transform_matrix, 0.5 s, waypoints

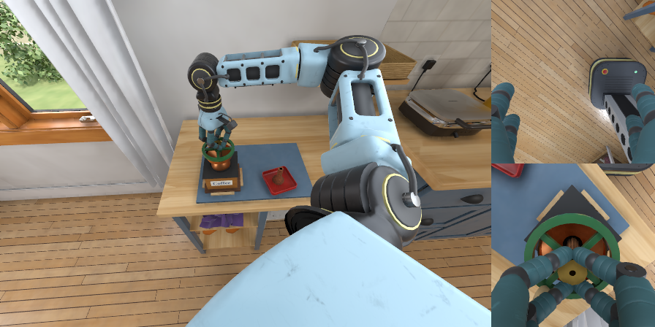R 462 -287 990, 0 0 -100, -4 100 0, 0, tips 19 -7 130, 19 6 130, -19 7 130, -19 -6 130. L 328 374 1045, 0 0 -100, 0 -100 0, 112, tips 19 66 131, 19 -66 131, -19 -66 131, -19 66 131. Base. Head -46 50. Camera 106 -55 1377, 45 -46 -76, -72 -70 0
right matrix: -0.999 -0.044 0.003 0.462 -0.044 0.999 -0.001 -0.287 -0.003 -0.001 -1.000 0.990; gripper: 0.000; thumb: 0.019 -0.007 0.130; index: 0.019 0.006 0.130; middle: -0.019 0.007 0.130; ring: -0.019 -0.006 0.130
left matrix: 1.000 0.000 -0.002 0.328 0.000 -1.000 -0.001 0.374 -0.002 0.001 -1.000 1.045; gripper: 0.112; thumb: 0.019 0.066 0.131; index: 0.019 -0.066 0.131; middle: -0.019 -0.066 0.131; ring: -0.019 0.066 0.131
base: 0.000 0.000 0.000
head: -0.800 0.867

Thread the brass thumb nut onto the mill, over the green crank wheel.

right matrix: -0.795 0.606 0.000 0.461 0.606 0.795 -0.004 -0.288 -0.002 -0.003 -1.000 0.990; thumb: 0.018 -0.001 0.127; index: 0.019 -0.006 0.124; middle: -0.019 -0.006 0.124; ring: -0.019 0.006 0.124
left matrix: 1.000 0.000 -0.001 0.328 0.000 -1.000 -0.001 0.374 -0.001 0.001 -1.000 1.045
